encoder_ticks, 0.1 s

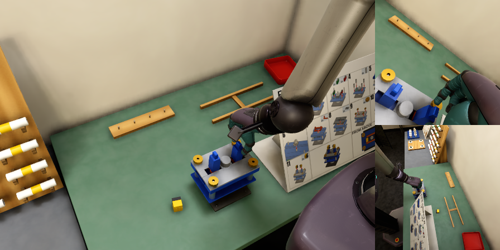R joints 28 42 31 141 32 -43 -30, 395 -3 167, 0 0 -100, 97 -23 0, 18, tips 15 24 124, 16 70 126, 6 43 73, -10 40 65, -22 39 59. Torso joints 827. Camera 65 433 807, 53 -43 -73, -63 -78 0
2369,2524,2397,3658,2409,1556,1709,18,15,24,124,16,70,126,6,43,73,-10,40,65,-22,39,59,827

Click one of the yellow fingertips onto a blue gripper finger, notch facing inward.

2290,2412,2381,3626,2674,1621,1626,23,15,20,124,16,73,126,6,43,74,-10,40,66,-21,39,59,828
